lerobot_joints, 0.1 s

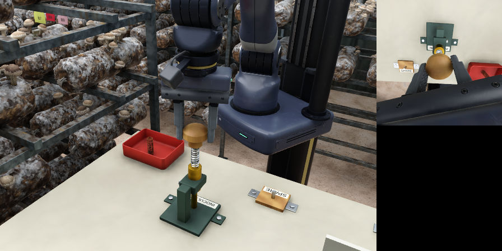R joints -36 40 56 0 84 168, 500 316 182, 0 0 -100, 74 -67 0, 45. Torso joints 478. Camera 790 758 492, -46 -74 -49, -85 52 1
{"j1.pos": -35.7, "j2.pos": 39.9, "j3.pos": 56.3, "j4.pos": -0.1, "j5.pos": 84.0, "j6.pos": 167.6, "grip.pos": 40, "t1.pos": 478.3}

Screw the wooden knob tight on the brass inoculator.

{"j1.pos": -35.9, "j2.pos": 39.9, "j3.pos": 56.4, "j4.pos": -0.6, "j5.pos": 83.7, "j6.pos": 166.9, "grip.pos": 50, "t1.pos": 478.2}
